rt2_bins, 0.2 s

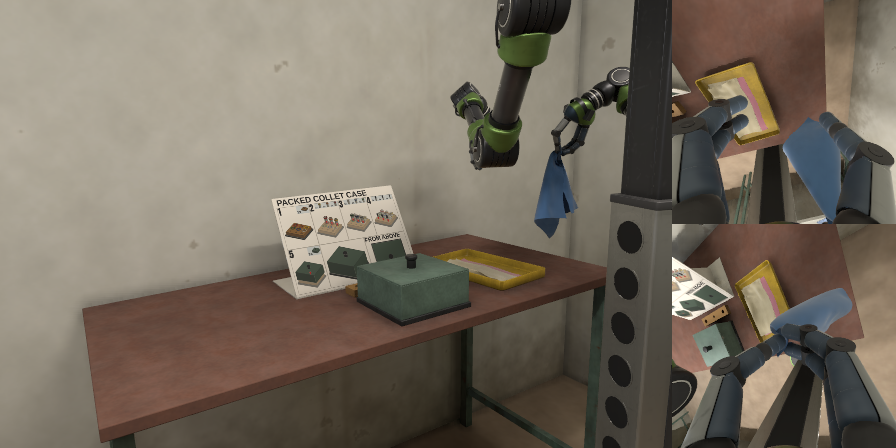R 413 -93 368, 23 35 -91, 5 -94 -35, 0, tips 0 -7 143, 12 6 144, -12 6 144. L 606 26 323, 0 -10 -99, 1 -99 10, 79, tips 0 49 145, 12 -47 147, -12 -48 147. Base. Camera -916 835 474, 96 -17 -20, -19 -98 -4

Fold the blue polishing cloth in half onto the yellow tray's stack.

0 128 129 128 128 128 128 255 128 128 128 128 128 128 128 128 128 128 129 128 128 128 128 94 128 128 128 128 128 128 128 128 128 128 128 128
